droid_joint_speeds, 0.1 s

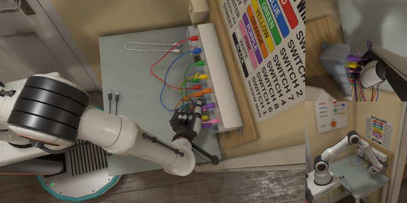R joints 28 47 102 -91 -63 -115, 688 -59 112, 63 77 -5, -13 4 -99, 0, tips 15 56 175, 25 81 178, 9 64 89, -15 61 80, -31 60 72. Torso joints 556. Camera 451 -270 920, 7 32 -95, 97 -24 -1

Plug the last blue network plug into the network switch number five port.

[0.00, 0.00, 0.00, 0.00, 0.00, 0.00, 1.00, 0.000, 0.000, 0.000, 0.000, 0.000, 0.000, 0.000, 0.000, 0.000, 0.000, 0.000, 0.000, 0.000, 0.000, 0.000, 0.000]
